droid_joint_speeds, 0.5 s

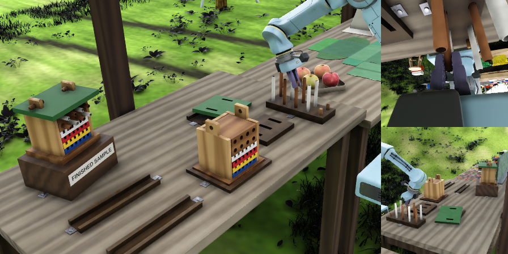R joints 2 33 11 93 -31 95 -19, 512 46 120, -43 0 -90, -1 -100 0, 11. Torso joints 473. Base. Camera -295 1334 771, 64 -60 -47, -71 -70 -8

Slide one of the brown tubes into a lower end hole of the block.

[-0.11, -0.31, 0.04, 0.15, 0.09, -0.11, 0.18, 0.89, 0.000, 0.000, 0.000, 0.000]
